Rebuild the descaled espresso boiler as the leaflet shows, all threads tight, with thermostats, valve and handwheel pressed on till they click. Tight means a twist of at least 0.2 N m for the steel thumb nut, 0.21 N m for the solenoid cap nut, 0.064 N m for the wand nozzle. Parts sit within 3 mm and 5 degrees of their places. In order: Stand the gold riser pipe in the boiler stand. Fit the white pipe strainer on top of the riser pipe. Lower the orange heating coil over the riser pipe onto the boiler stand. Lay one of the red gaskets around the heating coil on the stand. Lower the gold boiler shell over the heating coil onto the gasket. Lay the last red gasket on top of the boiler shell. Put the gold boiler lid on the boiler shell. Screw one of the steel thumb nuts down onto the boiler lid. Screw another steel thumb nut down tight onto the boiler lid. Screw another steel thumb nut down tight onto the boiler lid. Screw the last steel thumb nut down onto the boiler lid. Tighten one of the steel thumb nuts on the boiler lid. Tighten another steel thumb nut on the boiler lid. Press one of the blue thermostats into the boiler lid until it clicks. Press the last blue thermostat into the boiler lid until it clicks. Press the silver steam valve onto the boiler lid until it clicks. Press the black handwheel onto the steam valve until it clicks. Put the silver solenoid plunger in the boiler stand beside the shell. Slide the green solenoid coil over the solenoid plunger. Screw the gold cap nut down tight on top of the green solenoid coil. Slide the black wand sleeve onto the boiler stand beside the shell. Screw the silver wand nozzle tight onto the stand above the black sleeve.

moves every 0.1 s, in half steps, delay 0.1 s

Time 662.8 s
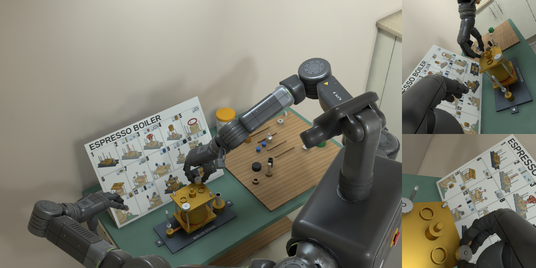C541 R484781515496600501403496524015t514533623i525563625m506561624r490543556l478542551e576714549 L423767464519596521439528426096t515512623i521394624m504394625r487393622l472396602e460733397

hold
R500496496500524500500e481496494
R501496494500544500500
R501496494500536500500
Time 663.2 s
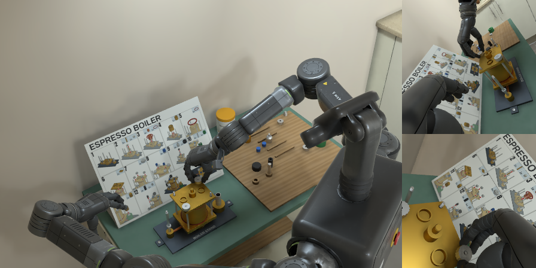C541 R484781515496600501406496534015t515533623i525563625m506561624r490543556l478542551e575714549 L423767464519596521439528426096t515512623i521394624m504394625r487393622l472396602e460733397

R500496496
hold
hold
R500496496501524498500
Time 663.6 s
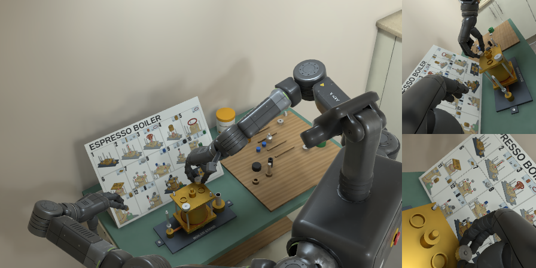C541 R484781515496600501410496544015t515533623i525563625m506561624r490543556l478542551e572714548 L423767464519596521439528426096t515512623i521394624m504394625r487393622l472396602e460733397

R500496496501544498500
R500496496502536501500
R500496496
hold
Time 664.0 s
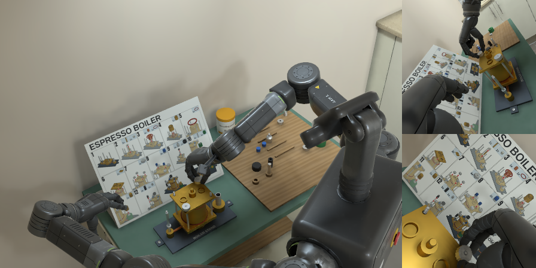C541 R484781515497600502422496562015t515533623i525563625m506561624r490543556l478542551e568715546 L422767464519596521439528426096t515512623i521394624m504394625r487393622l472396602e460733397

hold
R500496496501524498500t507529487i496479492m500488495e471496486
R500496496501544498500
R500496496500536500500
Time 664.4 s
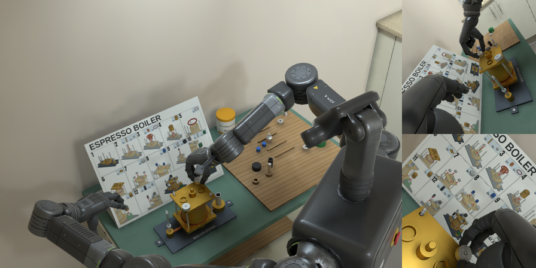C541 R484781515498600502429497570015t515533623i525563625m506561625r490543556l478542551e566715545 L423767464519596521439528426096t515512623i521394624m504394625r487393622l472396602e460733397

R500496496500516500500
Rt508528488i495480492m499488495
Rt508527489i495481492
Rm499489495
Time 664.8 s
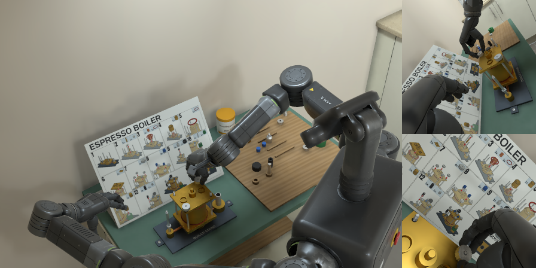C541 R484781515498600502437497578015t515532624i525563625m507561625r490543556l478542551e562715543 L423767464519596521439528426096t515512623i521394624m504394625r487393622l472396602e460733397

Rt503514496i498490497m500495498
R499496497500498500500t499500500i501499500m500501500
R499496497500490500500t499499500i501500500
R502498497500476500500i501501500m500502500
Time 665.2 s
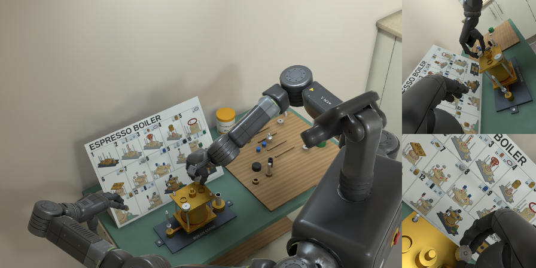C541 R484781515498600502436497577018t515531624i524564626m506562625r490543556l478542551e562715543 L423767464519596521439528426096t515512623i521394624m504394625r487393622l472396602e460733397

R501498498502452501500t500499500i501502500m500502500
R503498499500424500500t500498500i500502500m500503500e560488527
R502498501500408500500t500495500i500504499m500505500r500498504l500498503
R502498501500402500500i499502499m500505500r500499504e562482521
